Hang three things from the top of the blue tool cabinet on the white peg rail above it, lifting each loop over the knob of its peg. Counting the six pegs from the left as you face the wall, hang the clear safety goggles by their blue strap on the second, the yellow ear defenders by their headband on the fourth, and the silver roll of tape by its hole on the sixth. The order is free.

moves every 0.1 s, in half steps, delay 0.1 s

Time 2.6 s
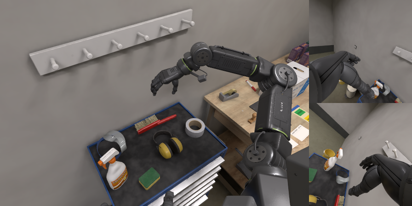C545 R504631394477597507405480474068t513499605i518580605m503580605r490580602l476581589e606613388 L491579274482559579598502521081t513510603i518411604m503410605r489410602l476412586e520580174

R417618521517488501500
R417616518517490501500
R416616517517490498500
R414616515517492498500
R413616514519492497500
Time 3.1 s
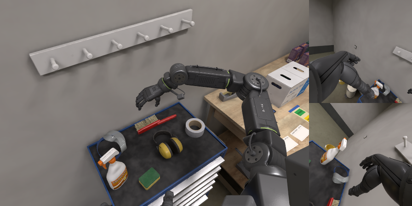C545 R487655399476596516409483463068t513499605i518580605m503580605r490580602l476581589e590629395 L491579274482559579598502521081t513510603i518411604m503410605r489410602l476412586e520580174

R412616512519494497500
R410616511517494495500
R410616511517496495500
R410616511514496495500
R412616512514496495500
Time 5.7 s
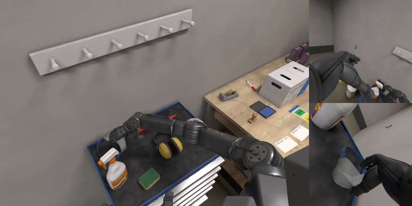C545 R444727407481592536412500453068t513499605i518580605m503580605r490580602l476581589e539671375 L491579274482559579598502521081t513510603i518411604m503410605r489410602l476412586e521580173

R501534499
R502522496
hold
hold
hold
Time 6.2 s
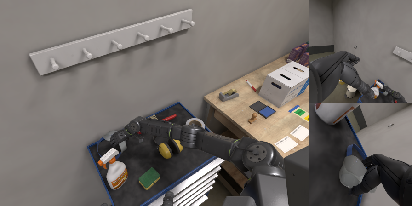C545 R444733407481591536412500453068t513499605i518580605m503580605r490580602l476581589e536673372 L491579274482559579598502521081t513510603i518411604m503410605r489410602l476412586e521580173

hold
hold
hold
R504494496
hold
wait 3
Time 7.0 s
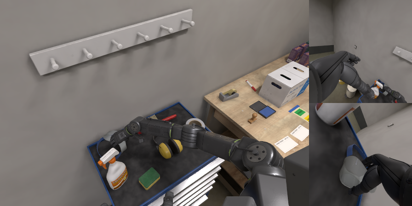C545 R445733407481591536412500453068t513499605i518580605m503580605r490580602l476581589e536673372 L491579274482559579598502521081t513510603i518411604m503410605r489410602l476412586e521580173

Rt500505500i500494500m500495500r500495500l501487503
hold
Ri500494500m500495500r500495500
Rt500504500i500494500m500495500r500495500l500495500
Rt500505500i500494500m500495500r500495500l500496500
Ri500494500m500495500r500495500l500496500
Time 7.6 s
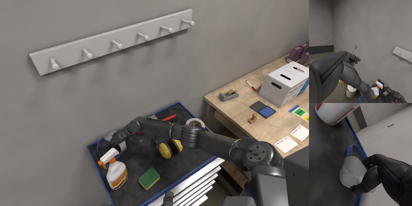C545 R444733407481591536412500453057t513504605i518573605m503574605r490574602l477568592e536673372 L491579274482559579598502521081t513510603i518411604m503410605r489410602l476412586e521580173

Rt500504500i500494500m500495500r500495500l500495500
Rt500504500i500495500m500495500r500495500
Rt500505500i500495500m500495500r500495500l500496500
Rt499500500i500496500m500495500r500495500l500495500
Ri500501500m500495500r500495500l500501500
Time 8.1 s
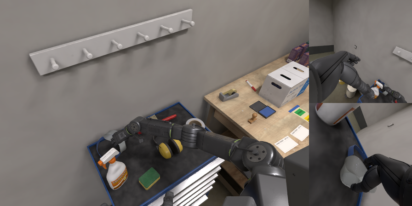C545 R445733407481591536412500453043t513509605i518564605m504566605r490566602l477562592e536673372 L491579274482559579598502521081t513510603i518411604m503410605r489410602l476412586e521580173

Rm500495500r500495500l500501500
Rt500501500m500495500r500495500
Rt501509499i500495499m500498499
Rt502524496i500488498m500496498r500497499l500499500
Rt503537490i500482496m500492497r500495499l500498500
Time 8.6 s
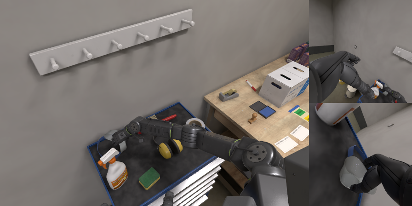C545 R444733407481591536412500453043t513507605i518564605m503561606r490560602l477561592e536673372 L491579274482559579598502521081t513510603i518411604m503410605r489410602l476412586e521580173

Rt502538489i499482496m500490497
Rt502538488i499479494m500487496l500498500
Rr501493498
Rm501487496l500498500
hold
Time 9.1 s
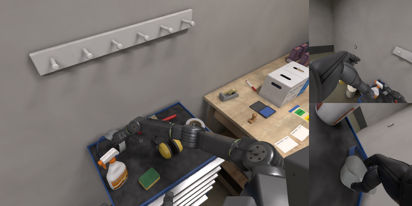C545 R445733407481591536412500453038t514511604i517562605m503561605r489560602l477559592e536673372 L491579274482559579598502521081t513510603i518411604m503410605r489410602l476412586e521580173

hold
R503490497
R504478499
R506460497500502503500t500538487r500495499l501498500
R507442496501504504500
R512424492502506509500e553486541
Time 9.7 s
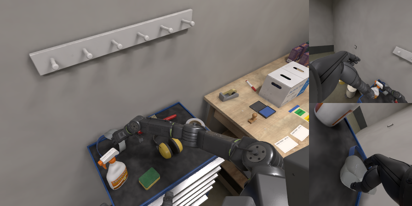C545 R445730407481591536412500453038t514511604i517562605m503561605r490559602l477558592e538673373 L491579274482559579598502521081t513510603i518411604m503410605r489410602l476412586e521580173

R519412488505510514500
R529406482506514524500
R535406474507518532500
R541406468508522539500
R541406465509524543500t499538487r501494498
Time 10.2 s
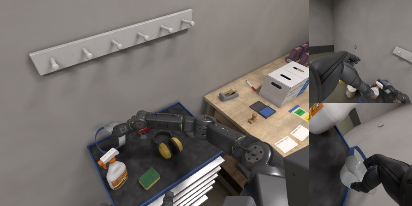C545 R448714405474587541409491460038t514511604i517562605m503561605r489560602l477558592e553670383 L491579274482559579598502521081t513510603i518411604m503410605r489410602l476412586e521580173

R540408464508524544500
R537408464509524546500
R534408466506524546500
R533408471507524547500e544564463
R530410473505524547500
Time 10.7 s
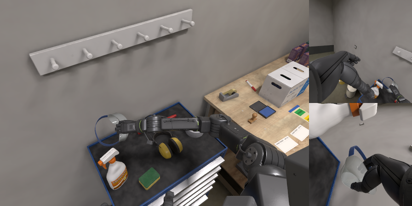C545 R455695398457574551410465474038t514511604i517562605m503561605r490559602l477558592e569674385 L492579274482559579598502521081t513510603i518411604m503410605r489410602l476412586e521580173

R528410475505526547500t498538487r500495499
R525412474503526545500
R522412477502526547500
R517412477502526547500
R514412479499526547500
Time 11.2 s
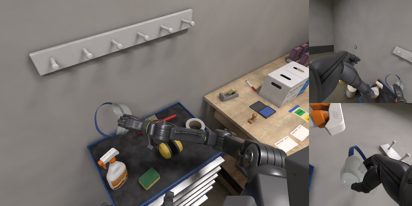C545 R460676393445557561423438487038t512510604i517562605m503561605r489560602l477559592e573689374 L492579274482559579598502521081t513510603i518411604m503410605r489410602l476412586e520580174

R510412478499526547500
R505412479498526545500
R501412477496526547500
R496412477495528545500e412528399
R491412478492528545500e406514407
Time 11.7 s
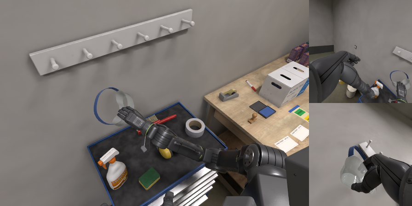C545 R461657389441539570445416500038t512510604i517561605m503561605r489560602l477559592e563701356 L491579274482559579598502521081t513510603i518411604m503410605r489410602l476412586e521580174

R486410478491528543500i500480495l499498499e406496429
R483410481491526543500e408480451
R478410482491528543500e411466473
R475410482489528542500e411454491
R471410483488528540500e409440504
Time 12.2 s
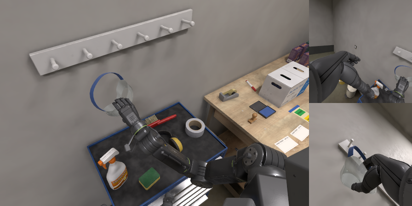C545 R458639385445526579475404514038t511510604i517561605m503561605r489560602l476559591e544700342 L491579274482559579598502521081t513510603i518411604m503410605r489410602l476412586e521580174

R468408483488528540500e409428512
R467410484487528539500e407418514
R470418487488526535500t501539487m501489496e415420501
R474430489489522529500e426428489
R481446490492516521500
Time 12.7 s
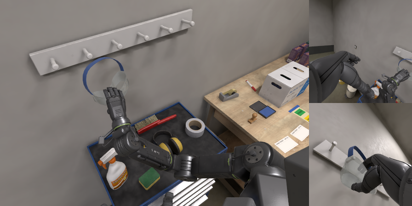C545 R451621383456520587506404526038t511510604i517561605m503561605r489560602l476559591e526686343 L491579274482559579598502521081t513510603i518411604m503410605r489410602l476412586e521580173

R488462492494512514500
R496478496497506508500
hold
hold
hold
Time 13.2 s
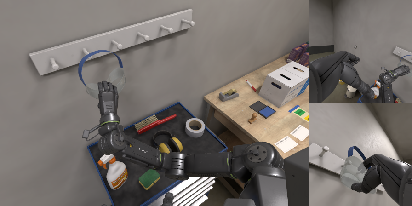C545 R448614381461520590519406529038t511510604i517561605m504561605r489560602l476559591e518678340 L491579274482559579598502521081t513510603i518411604m503410605r489410602l476412586e521580173

Rt502539488l500497500
hold
R503500503
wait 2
R504500502
hold
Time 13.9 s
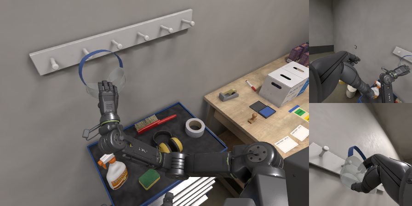C545 R448614382461520590519406529038t512510604i517561605m504561605r489560602l476559592e518678341 L491579274482559579598502521081t513510603i518411604m503410605r489410602l476412586e521580173

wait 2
R498500504503500500500
R494504511507498499500
R485508525511496498500
R475512536513494496500
R468512551511494498500e509484546
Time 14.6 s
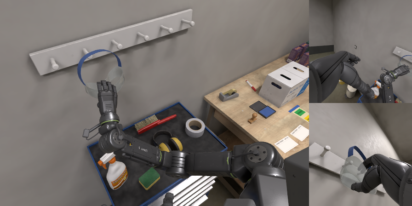C545 R446615384460516590518405525038t512510604i517561605m504561605r489560602l476559592e519678342 L491579274482559579598502521081t513510603i518411604m503410605r489410602l476412586e521580173

R463510560510496499500
R460506569507496499500
R458506570
R461506565
R467510556
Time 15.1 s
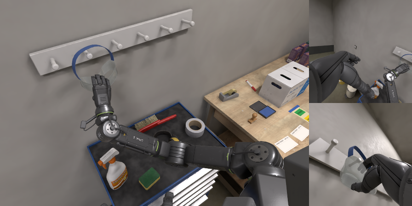C545 R437617397458512590516403520038t512510604i517561605m504560605r489560602l476559592e519673350 L491579274482559579598502521081t513510603i518411604m503410605r489410602l476412586e521580173

R477518540
R487524528
R495530512
R500528506
R503524500
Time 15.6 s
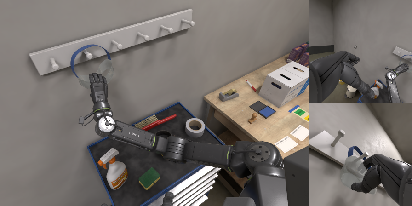C545 R433622404458512590516403520038t512510604i517561605m504560605r489560602l476559592e518669353 L491579274482559579598502521081t513510603i518411604m503410605r489410602l476412586e521580173

R503518500
hold
hold
hold
hold
R503498497
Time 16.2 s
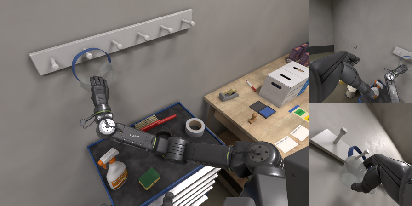C545 R433625405458512590516403520038t512510604i517561605m504560605r489560602l476559592e518671353 L491579274482559579598502521081t513510603i518411604m503410605r489410602l476412586e521580173

hold
R503496494
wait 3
R504498499
hold
hold
Rt501521497i500490498m500494499r501497499l500499500
Rt500501500i500499500m500499500r500499500l500500501
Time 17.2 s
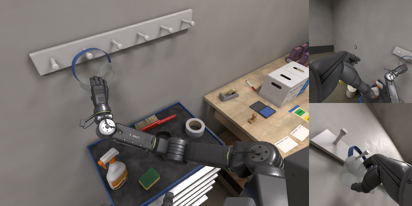C545 R433625404458512590516403520038t512510604i517561605m504561605r489560602l476559592e518671353 L491579274482559579598502521081t513510603i518411604m503410605r489410602l476412586e521580173

Rt500499500i500501500m500501500r500501500l500501500
Rt499499500i500502500m500502500r500502500l500502500
Rt499499500i500502500m500503500r500503500l500503499
Rt500499500i500503500m500503500r500504500l500504500
Rt500496500i500508500m500508500r500510500l500512500
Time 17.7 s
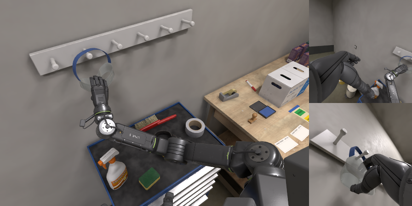C545 R433624404458512590516403520045t512506604i517564605m504563606r489562602l477561592e518671353 L491579274482559579598502521081t513510603i518411604m503410605r489410602l476412586e521580173

Ri500509500m500510500r500512500l500512501
Rt500498500i500507500r500509500
Rt500501500l501502500
Rl500502499
hold
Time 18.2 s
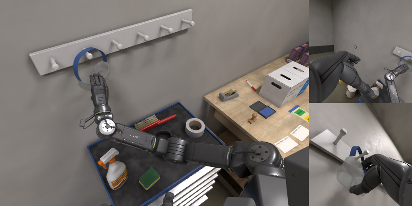C545 R433624404458512590516403520057t512504604i517573606m504573606r489574602l477574592e518671353 L491579274482559579598502521081t513510603i518411604m503410605r489410602l476412586e521580173

hold
Rl500499501
hold
Rl500499501
R504498502l500501500
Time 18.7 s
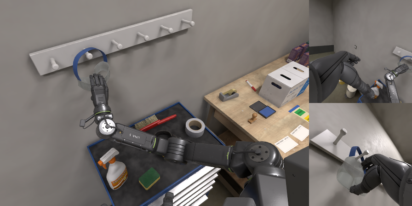C545 R433624404458512590516403520057t512504604i517573606m504573606r489574602l477574592e518671353 L491579274482559579598502521081t513510603i518411604m503410605r489410602l476412586e521580173

hold
hold
R509498492
R516498482
R529498469
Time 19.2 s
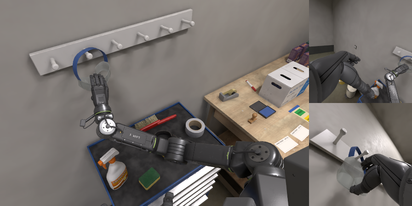C545 R433624404458512590516403520057t512504604i517573606m504573606r489574602l477576592e518671353 L491579274482559579598502521081t513510603i518411604m503410605r489410602l476412586e521580173

R539500457
R554502446
R567508443496500498500
R579520453493500495500
R591534469489500491500
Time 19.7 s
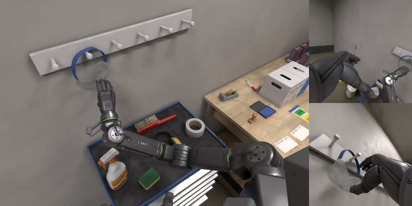C545 R442625394457513589515404522057t512504605i517573606m504574606r489574602l477576592e523679351 L491579274482559579598502521081t513510603i518411604m503410605r489410602l476412586e521580173

R601550493485498486500
R610564511480498483500e587566507
R615574526477496480500e598562514
R617580532476496479500e605556515
R617582534476496479500e609552510
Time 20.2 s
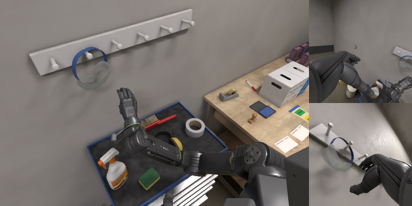C545 R463638394457529586504406534057t512504605i517573606m504574606r489574602l477576592e539693350 L491579274482559579598502521081t513510603i518411604m503410605r489410602l476412586e521580173

R618582536476496479500e604552487
R617582537476496479500e604546481
R618582536474496477500
R618582536474496477500
R618582536474496477500
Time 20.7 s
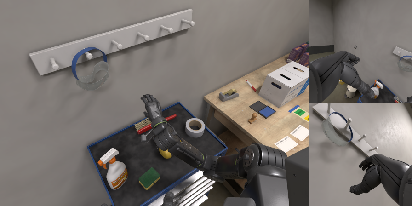C545 R486655401459549577489414549057t512504605i517573606m504574606r489574602l477576592e561703350 L491579274482559579598502521081t513510603i518411604m503410605r489410602l476412586e521580173

R617582537474496477500
R617582537474496477500e630496498
R617582537474496477500e632486497
R616580536474496477500e631478493
R616580536474496477500e628472487
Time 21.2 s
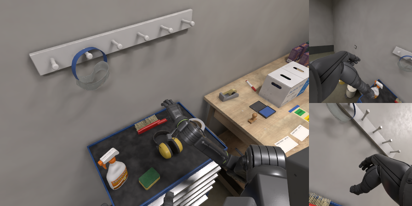C545 R510673409466568565474427563057t512504605i517573606m504574606r489574602l477576592e588705349 L491579274482559579598502521081t513510603i518411604m503410605r489410602l476412586e520580173

R616580536476496479500e623464484
R616582536476496479500e618456482
R616582536476496479500e611448480
R616582536474496477500
R614582537474496477500
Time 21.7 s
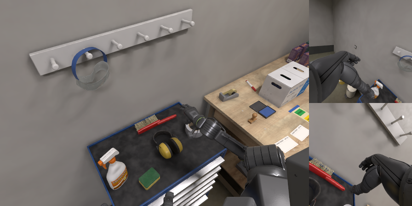C545 R533691416475583550462444574057t512504605i517573606m504574606r489574602l477576592e614697345 L491579274482559579598502521081t513510603i518411604m503410605r489410602l476412586e520581174

R609584534476496479500
R602582532478496479500
R585576526482498484500
R567566521485498486500
R545552514
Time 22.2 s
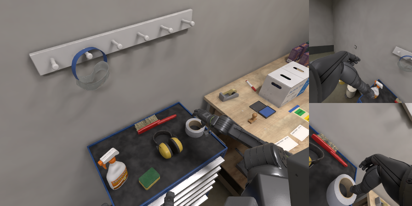C545 R554708422486593535453463580057t512504605i517573606m504574606r489574602l477576592e630685343 L492579274482559579598502521081t513510603i518411604m503410605r489410602l476412586e520580174

R525538507
R511522503497500497500
R504510499
hold
hold
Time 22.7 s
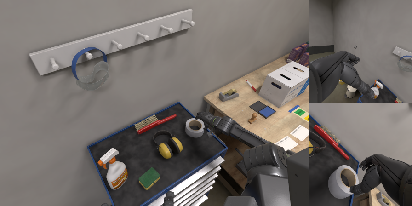C545 R559715424489594532451467581057t512504605i517573606m504574606r489574602l477576592e633683342 L492579274482559579598502521081t513510603i518411604m503410605r489410602l476412586e520580174

hold
hold
hold
R497500500
R496500498
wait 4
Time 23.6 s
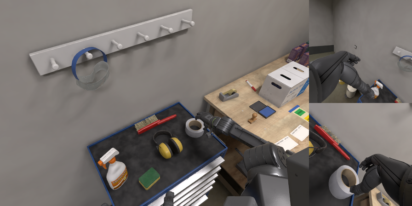C545 R558715423489594532451467581057t512504605i517573606m504574606r489574602l477576592e632683342 L492579274482559579598502521081t513510603i518411604m503410605r489410602l476412586e520580174

R500506500t500505500i500496500m500495500r500495500l500495500
R500518503500498500500
R497534506i500496500e493506501
R497548506t501508500i500496500e490512498
R497560503501498501500t500501500i500499500
R499566501
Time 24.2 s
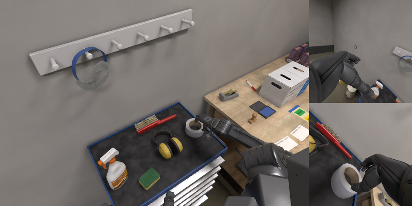C545 R558721424489594532450467580044t513512605i517568606m504569606r489569602l477570592e631684343 L492579274482559579598502521081t513510603i518411604m503410605r489410602l476412586e520580174

R499568499
R500564497t500499500
R500556497
R501546499
R501534499
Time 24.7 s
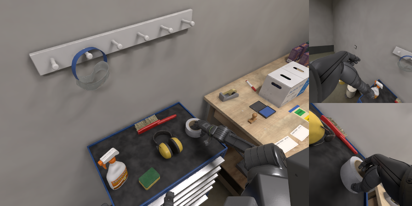C545 R557734425488594532450466580046t512510605i517568606m504569606r489569602l477571592e627690340 L492579274482559579598502521081t513510603i518411604m503410605r489410602l476412586e520580174

R501522499
R501512499
hold
hold
hold
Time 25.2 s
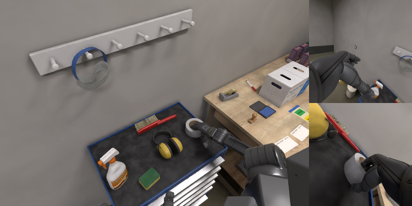C545 R558738425488594532450466580046t512510605i517568606m504569606r489569602l477571592e626691339 L492579274482559579598502521081t513510603i518411604m503410605r489410602l476412586e520580174

Rt500503500i500497500m500497500r500497500l500497500
Rt500505500i500495500m500495500r500495500l500494500
Rm500495500r500495500
Rt500505500i500494500m500494500r500495500l500494500
Rt500504500i500495500m500494500r500495500l500494500
Rt500504500i500494500m500494500r500495500l500495500
Rt500504500i500494500m500494500r500495500l500499500
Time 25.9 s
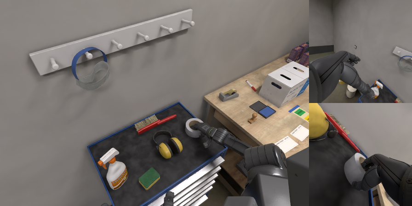C545 R558738425488594532450466580032t513516605i517561606m504561606r489562602l477562592e626691339 L492579274482559579598502521081t513510603i518411604m503410605r489410602l476412586e520580174

Rt500499500i500494500m500494500r500495500l500501500
Rt500499500i500494500m500494500r500495500
Ri500494500m500494500r500495500
Ri500494500m500494500r500495500
Ri500499500m500494500r500494500
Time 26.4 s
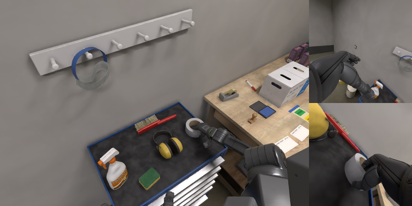C545 R558738425488594532450466580023t513516605i517552606m504552606r489554602l477562592e626691339 L492579274482559579598502521081t513510603i518411604m503410605r489410602l476412586e520580174

Rm500494499r500494500
Rm500494499r500494500
Rt501516497i500490497m500497498r500493500l500499500
Rt502529491i499484494m500495497r501495498
Rt503535487i499482493m500494496r501494497l500498500
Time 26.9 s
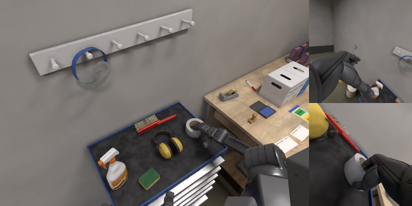C545 R558738425488594532450466580018t513516605i517550605m504545605r489547603l477562592e626691339 L492579274482559579598502521081t513510603i518411604m503410605r489410602l476412586e520580174

Rt502530490i500485494r501494497
Rt502527491r500495498
Rt501527491l500498500
Rr501495498
hold
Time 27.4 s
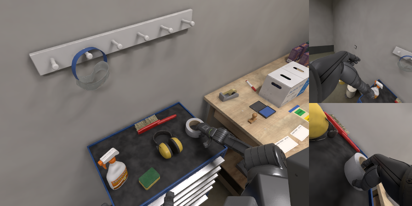C545 R558738425488594532450467580015t514518605i519548605m503544605r489547603l477560592e626691339 L492579274482559579598502521081t513510603i518411604m503410605r489410602l476412586e520580174

hold
R500490497
R500480497
R500460500
R499440501504500502500t500531488i497484493m501494497r500494497l500498500
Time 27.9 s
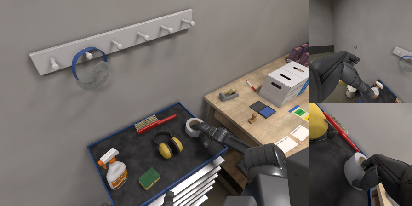C545 R558737425488594532450467580015t514518605i519548605m503544605r490547603l477559592e626691339 L492579274482559579598502521081t513510603i518411604m503410605r489410602l476412586e520580174

R498414507510500505500t500530489
R498394510517500509500t500533488i498483493m501493497
R498380518525500515500t501535485i500481491m500492496l500498500
R495370524532500520500t501537484i500480491
R494366529537500523500r501494497l500498500e502500496
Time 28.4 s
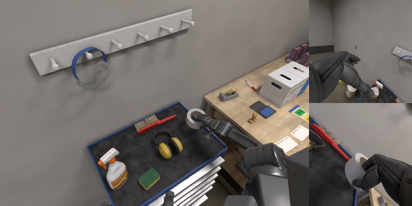C545 R557718427483590540452457577014t514519604i516548605m503544605r489546602l477558592e629688340 L492579274482559579598502521081t513510603i518411604m503410605r489410602l476412586e520580174

R494364532541500525500e494506497
R494364535543500526500
R494364535543500526500
R492364536543500526500
R492364536543500526500
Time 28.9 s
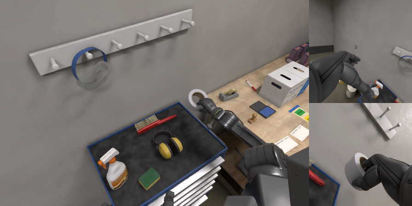C545 R555690435469572563462430561014t514518605i518547605m502543605r489546602l477557592e628688340 L492579274482559579598502521081t513510603i518411604m503410605r489410602l476412586e520580174

R492364536544500528500
R492364536544500528500t500538483l500498500
R492364536544500528500
R492366536543502526500
R492364536544502525500
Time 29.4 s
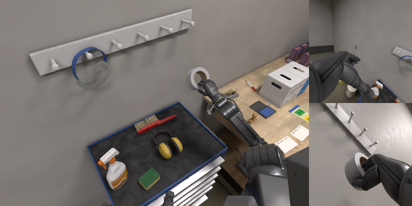C545 R553661444458543580477410537014t514518605i518547605m502543604r489545602l477556592e621692346 L492579274482559579598502521081t513510603i518411604m503410605r489410602l476412586e520580174

R492366536543500526500
R492364536544500528500
R492366536544500528500
R492366536543502526500t499538483r501495498l500498500
R491370535541502525500
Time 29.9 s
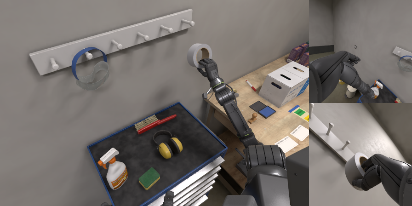C545 R550633453453509588495400508014t514518605i518547605m502543604r489545602l477556592e607694359 L492579274482559579598502521081t513510603i518411604m503410605r489410602l476412586e520580174

R493380531537500523500
R494398527533500522500
R496422520525500515500
R499444511518500511500
R501466504
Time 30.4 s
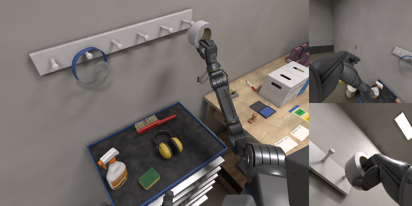C545 R549611460454482587510402485014t513518605i518547605m502543604r489545602l477556592e592689372 L491579274482559579598502521081t513510603i518411604m503410605r489410602l476412586e520581173

hold
hold
hold
Rt498537483m502494497l499497499
hold
hold
